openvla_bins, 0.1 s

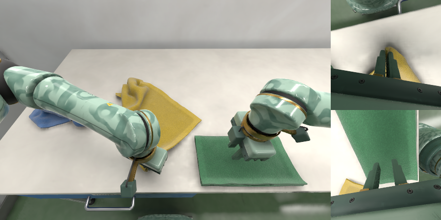R 203 119 408, 0 62 78, 1 78 -62, 26. L -53 167 421, 1 61 79, -91 -33 26, 4. Base. Head 0 52. Camera 1270, 0 -62 -79

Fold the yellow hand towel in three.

128 128 128 128 128 128 63 128 128 128 128 128 128 0 128 128 128 128 128
